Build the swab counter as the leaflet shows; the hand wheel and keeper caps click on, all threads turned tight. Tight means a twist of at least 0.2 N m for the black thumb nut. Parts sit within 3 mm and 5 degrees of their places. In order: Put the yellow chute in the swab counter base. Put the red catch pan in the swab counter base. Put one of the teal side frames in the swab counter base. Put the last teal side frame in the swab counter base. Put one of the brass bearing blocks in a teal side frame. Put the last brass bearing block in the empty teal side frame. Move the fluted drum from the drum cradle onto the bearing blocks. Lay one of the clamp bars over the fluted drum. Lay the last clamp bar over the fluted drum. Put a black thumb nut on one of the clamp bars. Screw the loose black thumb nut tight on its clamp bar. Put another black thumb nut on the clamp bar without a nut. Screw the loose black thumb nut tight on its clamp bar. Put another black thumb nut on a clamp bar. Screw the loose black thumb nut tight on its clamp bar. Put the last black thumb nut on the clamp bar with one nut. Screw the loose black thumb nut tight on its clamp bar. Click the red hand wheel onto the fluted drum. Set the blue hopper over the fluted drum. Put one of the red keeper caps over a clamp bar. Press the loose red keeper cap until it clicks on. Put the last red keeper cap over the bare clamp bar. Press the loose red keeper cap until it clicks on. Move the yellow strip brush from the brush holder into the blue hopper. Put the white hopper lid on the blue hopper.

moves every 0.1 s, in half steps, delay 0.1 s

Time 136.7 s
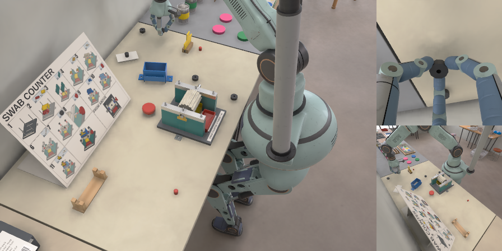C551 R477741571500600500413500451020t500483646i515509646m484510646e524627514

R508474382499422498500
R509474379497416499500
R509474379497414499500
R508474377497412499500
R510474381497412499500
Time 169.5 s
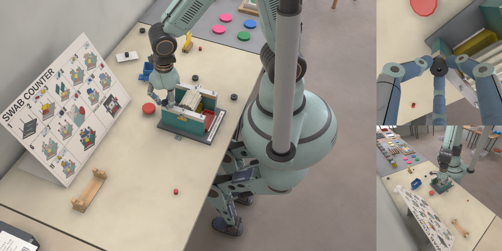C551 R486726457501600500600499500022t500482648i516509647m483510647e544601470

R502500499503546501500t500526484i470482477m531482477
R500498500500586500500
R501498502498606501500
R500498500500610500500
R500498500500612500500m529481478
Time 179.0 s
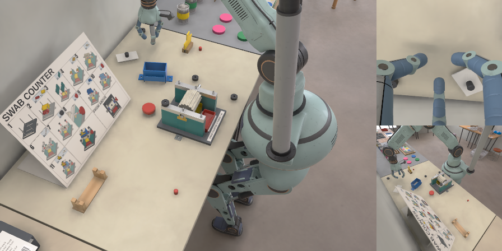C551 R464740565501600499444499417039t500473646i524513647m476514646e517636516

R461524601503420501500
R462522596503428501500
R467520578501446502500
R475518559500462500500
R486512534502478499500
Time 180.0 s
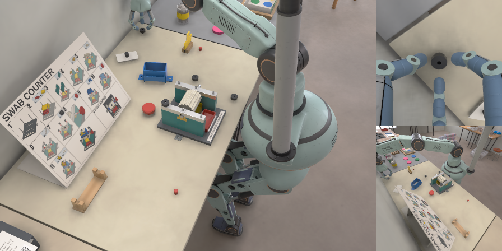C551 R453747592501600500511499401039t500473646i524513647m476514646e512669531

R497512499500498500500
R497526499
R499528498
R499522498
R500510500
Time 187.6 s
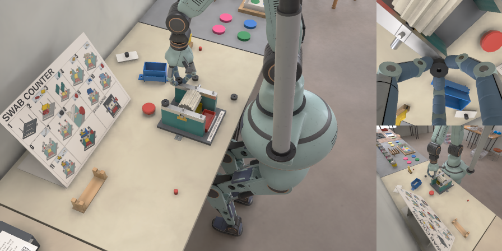C551 R497726483500600500405501533020t500482645i516508646m484508645e553598474

R502502499500606500500
R500500500500604500500
R500500500500606500500
R500502500500604500500
R500502500500604500500
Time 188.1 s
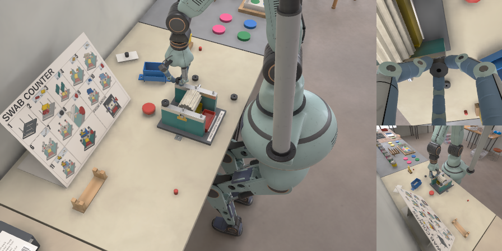C551 R497726483500600500476500597020t500482646i516508646m484508645e553598474

R499500498500606500500
R499502498500604500500
R500502500500604500500
R500502500500606500500
R498502501500604500500
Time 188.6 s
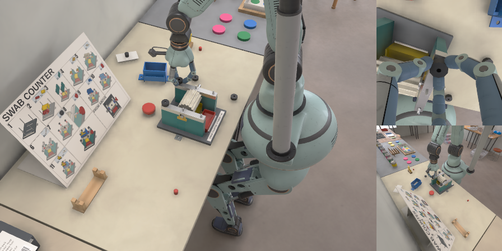C551 R497726483500600500569500573020t500482646i516508646m484508645e553598474

R498502501500604500500
R498502501499606498500
R498500501499576498500
R498500501502532499500
hold
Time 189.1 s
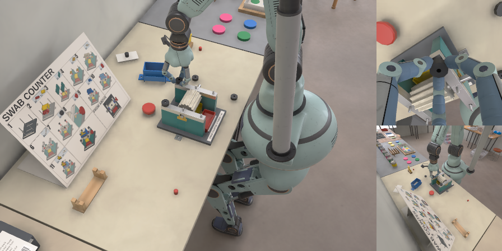C551 R497726483501600500600499507020t500482645i516508646m484508646e553598474

R498502501500500500500
hold
Ri484489491m515488491
R498498501500498500500t500507497i492495496m507494496
R499496503500494500500t500499500i500500501m500500501
R499496503500466500500t500498500i502501500m498501500
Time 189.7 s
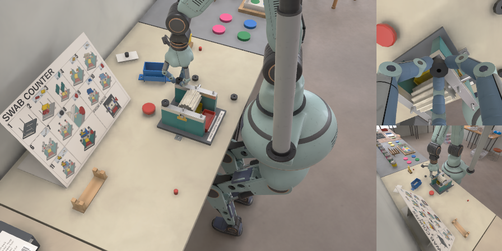C551 R497726483501600500600499508021t500482646i516509646m483509646e553598474

R498496501500424500500t500496500i504502500m497502500
R500498500500394500500t500494500i507503499m496503499
R500500500500386500500m496503500
R500500500500384500500t500497501i504502500
R500500500500382500500i501501500
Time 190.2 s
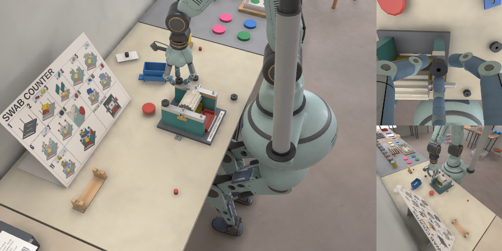C551 R497726483501600500562499578035t500475646i522512646m478512646e553598474

R500500500499380498500
R500500500499382498500t500499500m500501500
R500500500500380500500
R500500500500382500500
R500500500499380498500
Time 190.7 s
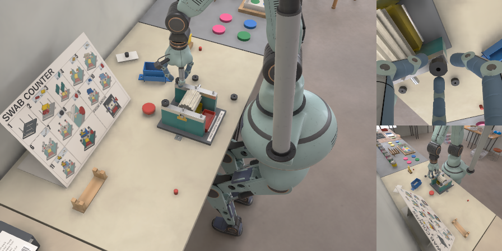C551 R497726483501600501455500589037t500473647i523513646m477513646e553598474

R500500500499382498500
R500500500500380500500
R500500500500382500500
R500500500500382500500
R500502500499380498500
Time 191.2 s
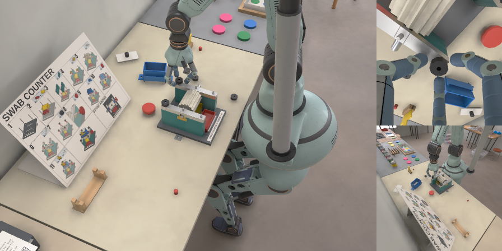C551 R497726483501600501400501500037t500473647i523513646m477513646e554598474

R500500500499380498500
R500500500500384500500
R500500500500380500500
R500500500500380500500
R500500500500382500500
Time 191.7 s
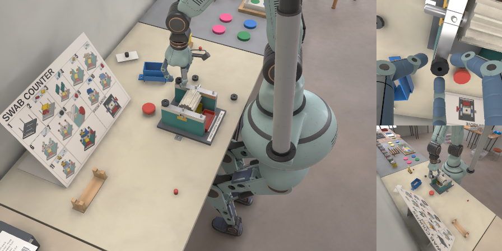C551 R497726483501600500458501409037t500473647i523513646m477513646e553598474

R500500500500382500500
R500500500500380500500
R500500500500380500500
R500500500500382500500
R500500500500384500500
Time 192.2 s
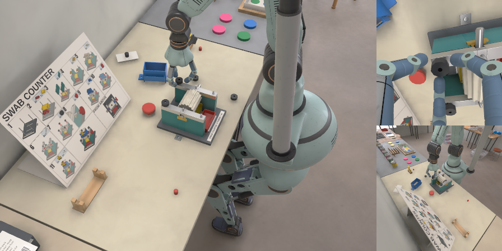C551 R497726483500600500564500423037t500473647i523513646m477513646e553598474

R500500500500414500500
R500500500500462500500
R500500500500490500500
hold
Rt500501500
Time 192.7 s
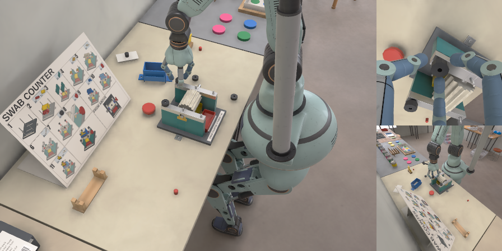C551 R497726483501600500593499464037t500473647i523513646m477513646e553598474

R502500499t500512500i490495500m510494500
R502500499502502499500
R502500499t500511500i490495500m510494500
Rt500505497i494496496m507496496
R502502499500532500500t500515491i482490488m518489488
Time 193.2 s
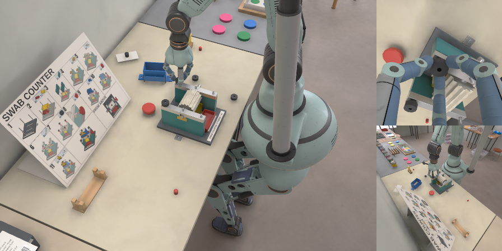C551 R497725483501600501593500463022t500482648i516509647m484510648e554598474

R502502499500580500500t500524485i472484479m528483478
R500500500500608500500t500524485i472485479m528483478
R500498500501614502500i472487480
R502498499501618502500m527482479
R502498499500618500500t500522487
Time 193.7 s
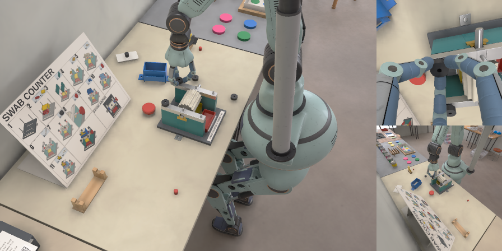C551 R497726483500600501524501403019t500483646i516507645m485510646e554598474

R500498500500618500500i472488481
R500498500500620500500
R500498500501618502500
R500498500501618502500
R501498502500618500500
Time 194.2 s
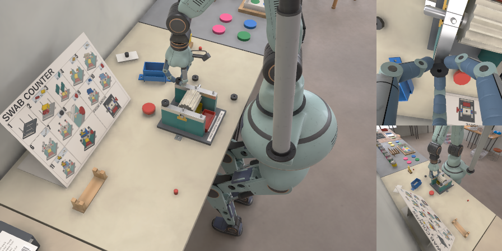C551 R497726483500600501422501437019t500483646i516507645m485510646e554598474

R501498502500616500500
R501498502500618500500i471488481m526480479
R501498502500620500500
R501498502501620502500
R501498502501618502500
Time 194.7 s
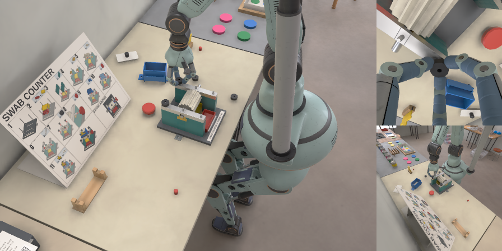C551 R497726483501600501409501542019t500483646i516507645m485509646e553598474

R501498502500620500500
R501498502500620500500
R503498503500618500500i471489481
R503498503501620502500
R503498501500618500500
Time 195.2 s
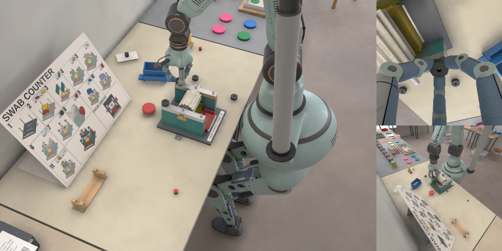C551 R497726483501600500498500600019t500483646i515507645m485509646e553598474

R503498501500620500500
R503498501500620500500
R503498501500620500500
R503498501500618500500
R502498499502618499500
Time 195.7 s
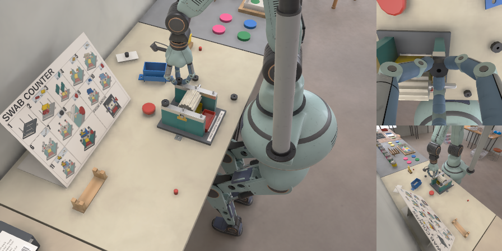C551 R497726483501600500589499545019t500483646i515508645m484509646e553598474

R502498499502588499500
R502498499501540502500
hold
R502498499500500500500
Rt500522488i474488483m526482480
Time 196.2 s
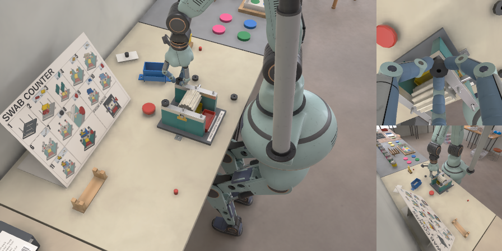C551 R497726483500600500600500506019t500483646i515508645m484508646e553598474

Rt500511495i486495493m514490492
R502496499500496500500t500499500i500500501m500500501
R502496499500466500500t500498500i502501500m498501500
R502498499500422500500t500496500i503502500m497502500
R502500499500394500500t500495499i506504499m495504499
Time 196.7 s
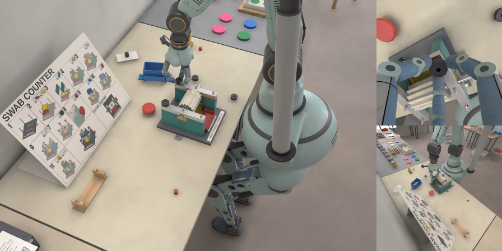C551 R497726483500600500594500534025t500479646i517509646m481509647e554598474

R500500500500384500500t500494500i506504501m495504500
R500500500499382498500t500496500m497503500
R500500500499382498500
R500500500500382500500
R500500500500382500500
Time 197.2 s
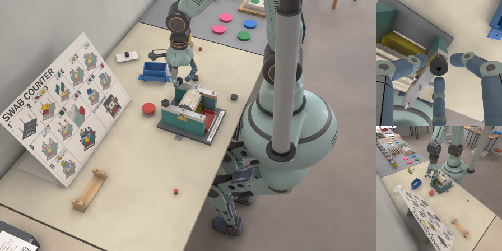C551 R498726483501600500511500599037t500473646i522513647m477513646e554598474

R500500500500382500500
R500500500500382500500
R500500500500382500500
R500500500499382498500
R500500500501380497500
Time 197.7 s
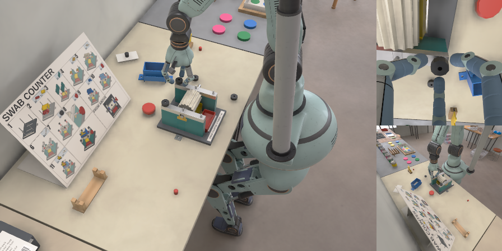C551 R498726483501600500415501553037t500473646i522513647m477513646e554598474

R500500500500382500500
R500500500500382500500
R500500500500380500500
R500500500499380498500
R500500500499382498500
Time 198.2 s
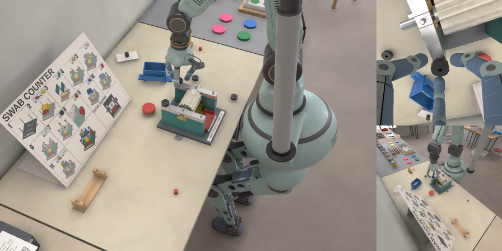C551 R498726483501600500415501447037t500473646i522513647m477513646e554598474

R500500500500382500500
R500500500500382500500
R500500500502380499500
R500500500502378499500
R500500500500382500500
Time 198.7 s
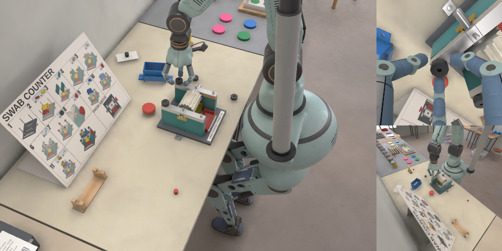C551 R498726483500600501512501401037t500473646i522513647m477513646e554598474

R500500500499382498500
R500500500500384500500
R500500500500384500500
R500500500500412500500
R500500500500460500500
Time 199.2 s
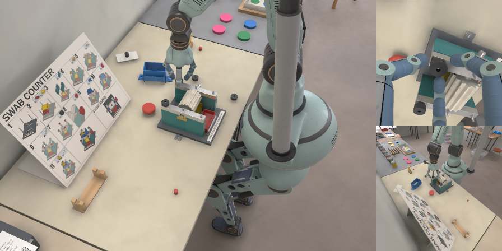C551 R498726483500600500591500459037t500473646i522513647m477513646e554598474

hold
R500500500
Ri499499500
Rt500511500i489494500m510494500
R497502499499502498500
Rt500511500i493496500m510494500
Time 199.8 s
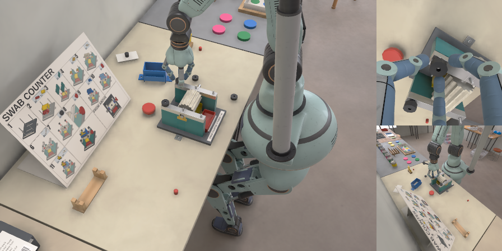C551 R497726483501600500593499462023t500480647i516509647m483510647e553598474

Rt500501500i498499499m502499499
R500502500500532500500t500510495i485491491m514492492
R500502500500580500500t500519489i474484482m525485483
R500502500500610500500t500525485i468482475m530482477
R500500500500616500500
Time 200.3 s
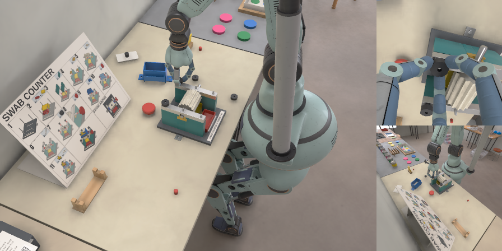C551 R497726483501600500562499422019t500482646i516508647m485509646e553598474

R500500500500616500500t500523486
R500500500503616501500
R500498500502618499500i469483477m529484479
R500498500500618500500
R500500500501616502500
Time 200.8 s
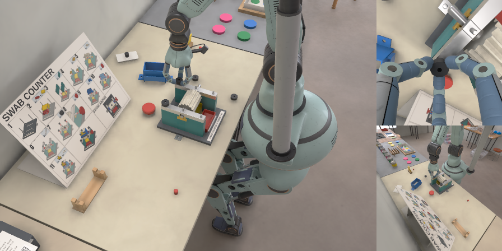C551 R497726483501600500457501409019t500483646i515509646m485509646e553598474

R500498500501618502500
R500498500500620500500
R500500500500618500500
R500498500500618500500
R500498500500618500500
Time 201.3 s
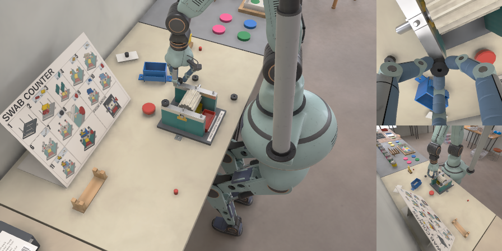C551 R497726483501600500400501499019t500483646i515509646m485509646e553598474

R500500500502618499500
R500498500502618499500
R498498501500620500500
R498500501501620502500
R500498500501618502500
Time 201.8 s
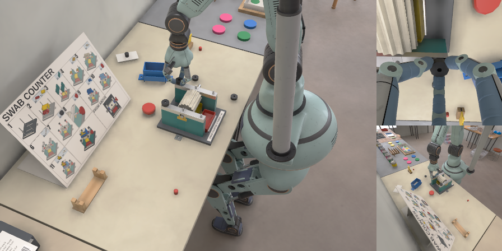C551 R497726483501600500455501590019t500482646i515509646m485508646e553598474

R500498500500618500500
R498500501500618500500
R500498500502618499500
R500498500500620500500
R501500502500618500500
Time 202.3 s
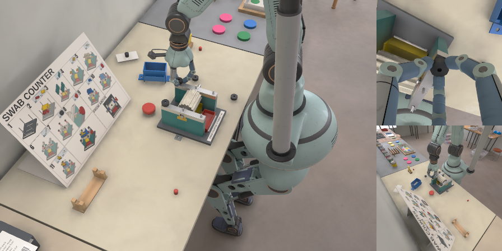C551 R497726483501600500562500579019t500483646i515509646m485508646e553598474

R501498502500618500500
R500498500502618499500i469482477m530486479
R500500500502584499500
R501498502500538500500
R501498502500510500500
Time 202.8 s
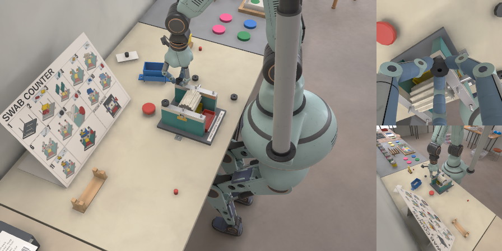C551 R497726483501600500600499507019t500483646i515509646m485509646e553598474

hold
hold
Rt500522488i470483478m529486480
R501498502500496500500t500511495i484491491m515493492
R501498502500488500500t500499500i500500501m500500501
R501498502500450500500t500498500i502501500m498501500
